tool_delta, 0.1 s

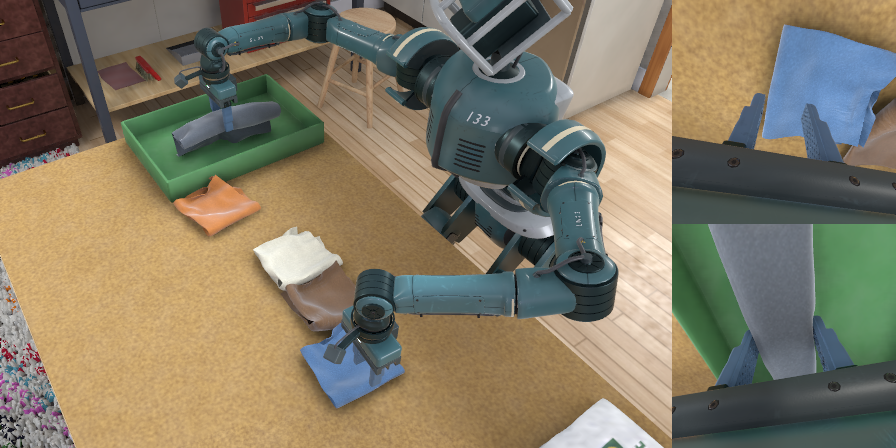R -280 905 1335, 1 100 0, -57 1 82, 54. L 61 938 624, -2 100 3, -51 -4 86, 40. Base. Camera 999, 0 69 73, 100 -1 0

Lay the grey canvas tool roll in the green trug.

R500513513500500500497 L500500500 B500500500
